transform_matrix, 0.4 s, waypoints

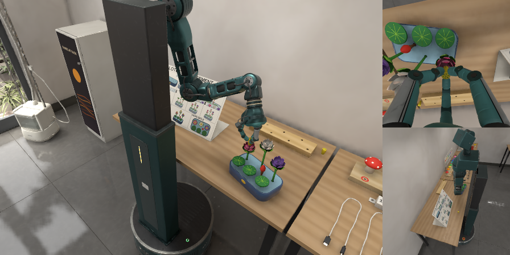R 132 -362 173, 5 -1 -100, 66 75 2, 12, tips 0 -13 151, 11 6 152, -15 9 152. Base. Camera -657 -674 845, 62 50 -61, 63 -77 1
matrix: -0.750 0.660 0.046 0.132 0.660 0.751 -0.008 -0.362 -0.040 0.024 -0.999 0.173; gripper: 0.012; thumb: 0.000 -0.013 0.151; index: 0.011 0.006 0.152; middle: -0.015 0.009 0.152
base: 0.000 0.000 0.000

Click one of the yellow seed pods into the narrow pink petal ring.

matrix: -0.750 0.659 0.045 0.133 0.660 0.751 -0.009 -0.363 -0.040 0.023 -0.999 0.158; gripper: 0.009; thumb: -0.001 0.007 0.139; index: -0.016 -0.006 0.133; middle: 0.013 -0.008 0.131
